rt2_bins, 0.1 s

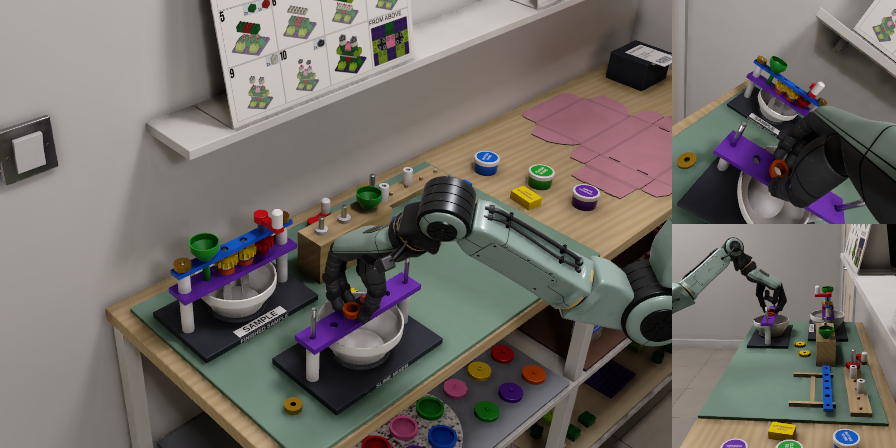R 585 205 125, 4 7 -100, 95 -30 2, 24, tips 19 33 149, 31 77 150, 8 75 149, -13 51 67. Base. Camera 115 1134 1000, 39 -72 -57, -87 -49 3

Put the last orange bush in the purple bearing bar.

0 128 128 128 128 128 128 193 128 126 128 128 130 128 128 130 128 128 128 128 128 128 128
